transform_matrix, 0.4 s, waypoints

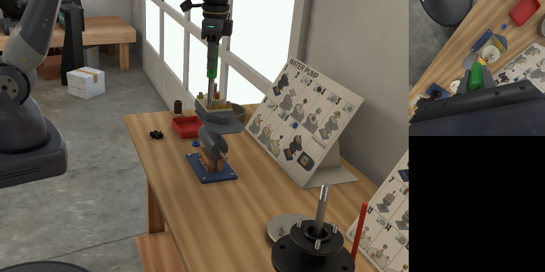R 532 -205 344, -1 0 -100, 66 75 -1, 25. Base. Camera -101 -1210 700, 47 77 -43, 86 -51 4
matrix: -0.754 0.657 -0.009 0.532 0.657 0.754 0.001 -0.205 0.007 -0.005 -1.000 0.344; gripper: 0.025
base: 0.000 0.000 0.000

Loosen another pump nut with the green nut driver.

matrix: -0.485 0.874 -0.009 0.531 0.874 0.485 0.005 -0.205 0.009 -0.005 -1.000 0.352; gripper: 0.000
